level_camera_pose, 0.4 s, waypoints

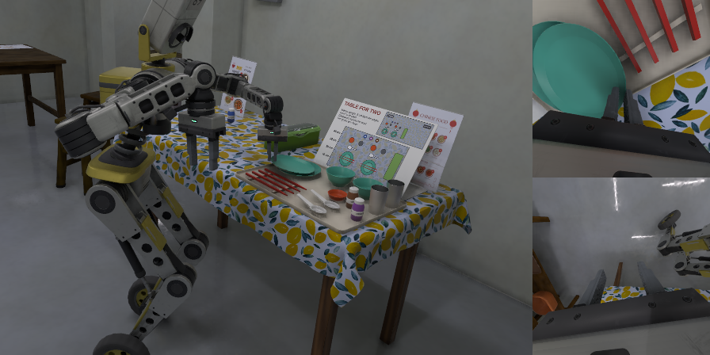R -119 400 1029, 8 100 -5, -80 9 59, 56. L 75 594 1640, 7 100 0, -99 7 8, 10. Base. Camera 646, 3 38 92, 100 -9 0
R470600507508600495420509559056 L519648660507600500401507508010 B500500500

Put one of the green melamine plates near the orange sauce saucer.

R470600507508600495420510559056 L518649660506600499400506508000
